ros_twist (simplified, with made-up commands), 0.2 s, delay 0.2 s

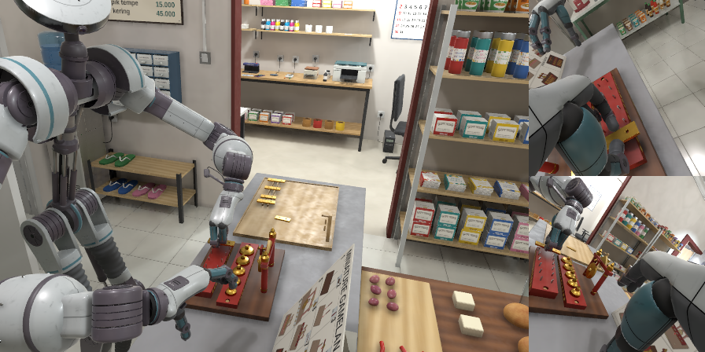R 620 -355 994, 22 43 -87, 37 79 49, 119, tips 21 -14 152, 30 130 154, 6 130 154. L 514 -13 920, -3 2 -100, -14 99 3, 7, tips 25 -37 133, 28 -73 136, 9 -56 79. Base. Camera 909 -969 1620, -24 88 -41, 96 28 4

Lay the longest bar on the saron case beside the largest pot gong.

right_twist: {linear: {x: 0.000, y: 0.000, z: 0.000}, angular: {x: 0.00, y: 0.00, z: 0.00}}
right_gripper: {position: 0.119}
right_thumb: {thumb_x: 0.000, thumb_y: 0.000, thumb_z: 0.000}
right_index: {index_x: 0.000, index_y: 0.000, index_z: 0.000}
right_middle: {middle_x: 0.000, middle_y: 0.000, middle_z: 0.000}
left_twist: {linear: {x: 0.002, y: 0.003, z: -0.004}, angular: {x: 0.00, y: 0.00, z: 0.00}}
left_gripper: {position: 0.000}
left_thumb: {thumb_x: 0.000, thumb_y: 0.000, thumb_z: 0.000}
left_index: {index_x: 0.000, index_y: 0.000, index_z: 0.000}
left_middle: {middle_x: 0.000, middle_y: 0.000, middle_z: 0.000}
cmd_vel: {linear: {x: 0.000, y: 0.000}, angular: {z: 0.00}}
